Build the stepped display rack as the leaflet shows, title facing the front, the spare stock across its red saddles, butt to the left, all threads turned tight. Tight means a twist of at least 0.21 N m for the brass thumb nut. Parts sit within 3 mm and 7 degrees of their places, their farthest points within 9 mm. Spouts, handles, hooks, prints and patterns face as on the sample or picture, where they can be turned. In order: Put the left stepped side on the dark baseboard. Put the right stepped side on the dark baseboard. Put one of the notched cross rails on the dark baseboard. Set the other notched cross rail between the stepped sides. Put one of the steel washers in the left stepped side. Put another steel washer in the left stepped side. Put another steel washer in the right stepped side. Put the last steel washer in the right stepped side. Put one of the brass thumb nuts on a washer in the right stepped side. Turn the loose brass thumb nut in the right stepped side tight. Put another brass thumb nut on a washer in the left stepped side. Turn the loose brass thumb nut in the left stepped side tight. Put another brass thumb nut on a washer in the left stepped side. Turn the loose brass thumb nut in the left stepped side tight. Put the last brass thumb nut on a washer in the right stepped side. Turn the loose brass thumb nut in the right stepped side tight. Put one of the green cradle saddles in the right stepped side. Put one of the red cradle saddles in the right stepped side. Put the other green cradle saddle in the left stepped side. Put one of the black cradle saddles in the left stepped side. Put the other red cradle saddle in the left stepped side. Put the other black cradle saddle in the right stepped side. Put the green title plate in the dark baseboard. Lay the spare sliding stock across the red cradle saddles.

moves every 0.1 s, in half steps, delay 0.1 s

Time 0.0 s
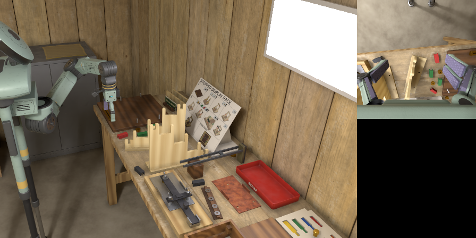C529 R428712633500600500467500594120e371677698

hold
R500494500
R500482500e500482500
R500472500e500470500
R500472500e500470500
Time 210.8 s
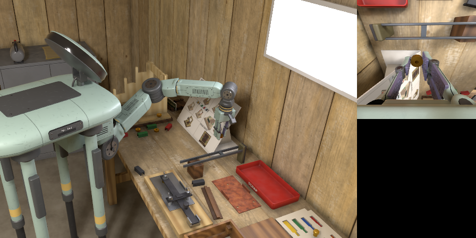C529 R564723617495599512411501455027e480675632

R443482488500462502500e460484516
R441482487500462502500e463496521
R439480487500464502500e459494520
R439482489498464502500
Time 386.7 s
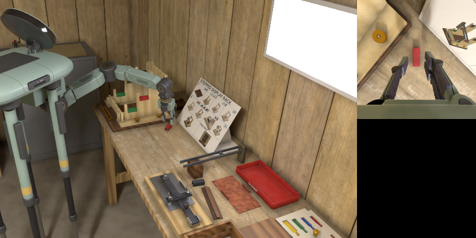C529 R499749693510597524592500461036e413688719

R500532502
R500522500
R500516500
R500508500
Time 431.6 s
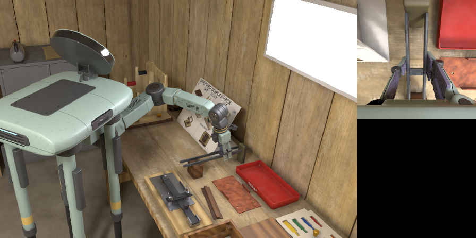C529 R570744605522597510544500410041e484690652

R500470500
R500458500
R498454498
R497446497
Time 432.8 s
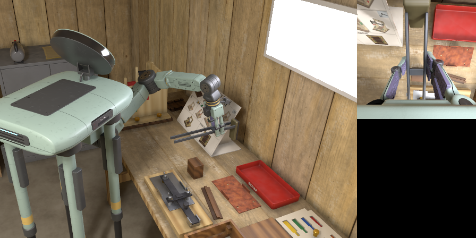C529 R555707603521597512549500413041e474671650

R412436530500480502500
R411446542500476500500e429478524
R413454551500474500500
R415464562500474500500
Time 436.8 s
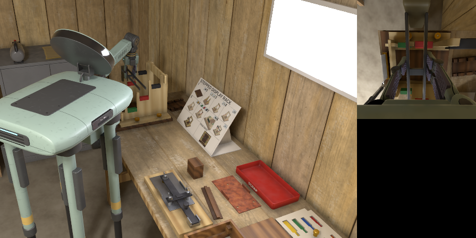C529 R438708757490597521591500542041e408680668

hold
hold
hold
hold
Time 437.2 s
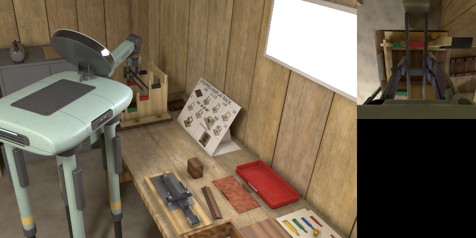C529 R441709758490597521591500542041e410680668

hold
R502496498
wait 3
R503508503
R505520503
R505538503
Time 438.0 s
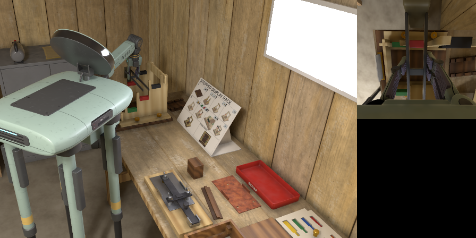C529 R442710758490597522591500542041e410681669

R502546500
R502540500
R500528500
R500518500
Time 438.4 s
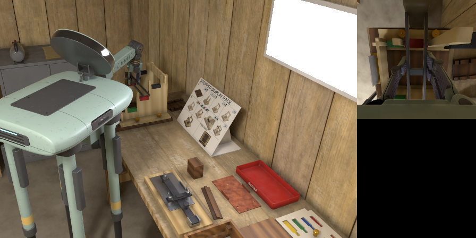C529 R442719759490597521591500542041e407685669

R500512500
R500508500
R500506498
hold
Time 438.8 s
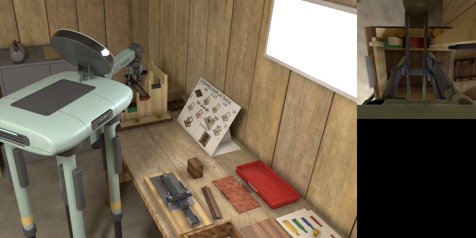C529 R442723759490597522591500542041e406687670

R498500500
hold
hold
R500502500500500500511
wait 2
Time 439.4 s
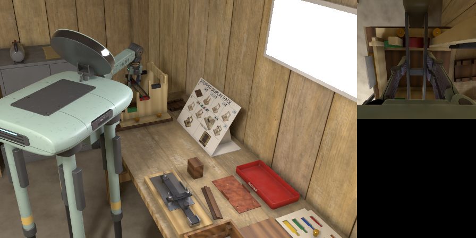C529 R442723759490597522591500542041e405687669

hold
hold
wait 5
R498502500
hold
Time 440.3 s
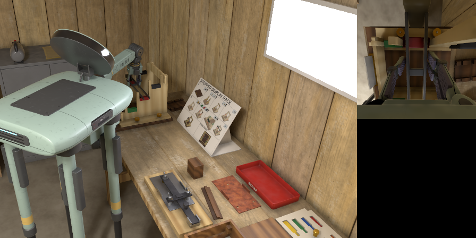C529 R442723759490597522591500542052e405687670

hold
hold
R500484500
R500468500
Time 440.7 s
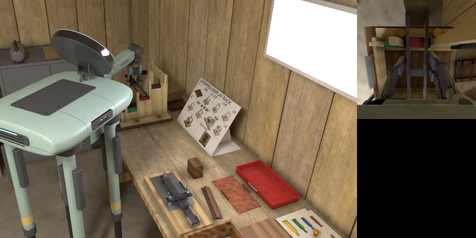C529 R442723759490597522591500542052e405687669

R500454500
R500448500
R495458495
R484466486498498500500
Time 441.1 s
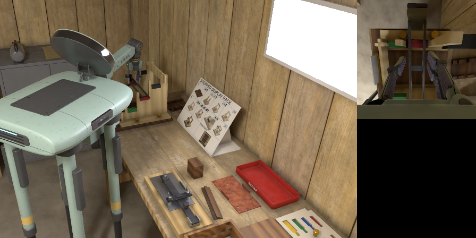C529 R442714759490597522591500542052e408683669

R463464472494498499500
R446456456493500496500
R434450445491500496500
R427450437489500496500
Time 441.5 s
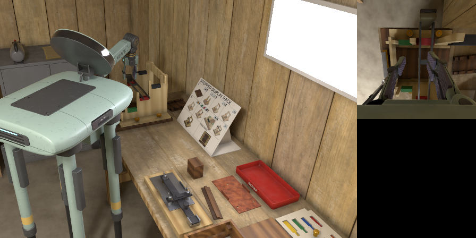C529 R435706753491598519590500543052e403678666

R428454436487500495500e438486466
R426458433485500493500e443490469
R426468435481500492500
R429476440481500492500e458486468
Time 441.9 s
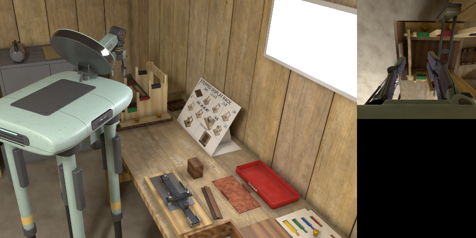C529 R420696739495599511590500543052e389675659

R446484454485500493500e467480471
R465490470491500496500e482482480
R484496486e494490491
hold
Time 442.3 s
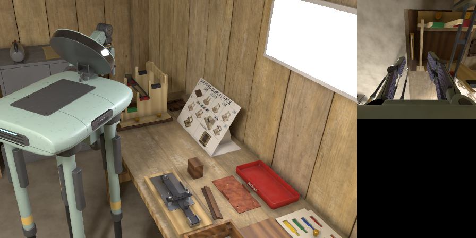C529 R408692729500600501591499543052e381671652

hold
hold
hold
hold
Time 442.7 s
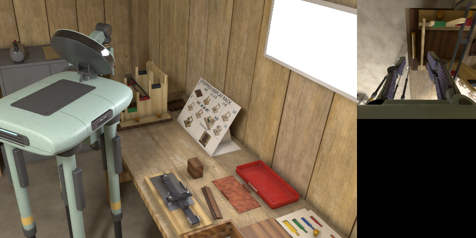C529 R407692729500600500591500543052e381671652

hold
hold
hold
hold
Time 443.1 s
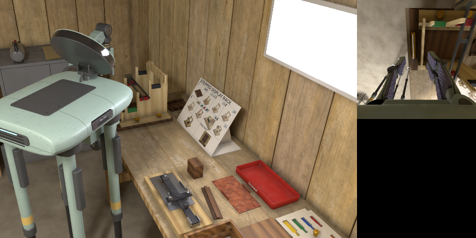C529 R407692729500600500590500543052e381671652

hold
hold
hold
hold
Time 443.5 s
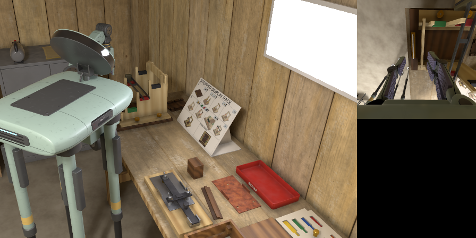C529 R407692729500600500590500543052e381671652

done
